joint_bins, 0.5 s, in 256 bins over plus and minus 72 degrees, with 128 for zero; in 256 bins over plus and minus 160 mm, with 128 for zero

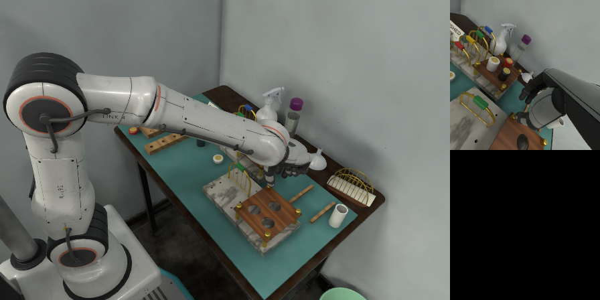R joints 24 2 118 34 35 -72, 595 -132 124, 6 1 -100, 99 13 6, 32, tips 21 38 177, 33 91 178, 9 92 178, -14 57 94, -30 55 84. Torso joints 361. Base. Camera 44 -465 808, 51 52 -69, 75 -66 5

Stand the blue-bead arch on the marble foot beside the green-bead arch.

128 128 128 127 128 129 55 129 134 126 128 128 128 128 128 128 128 128 128 128 128 128 129 128 128 128
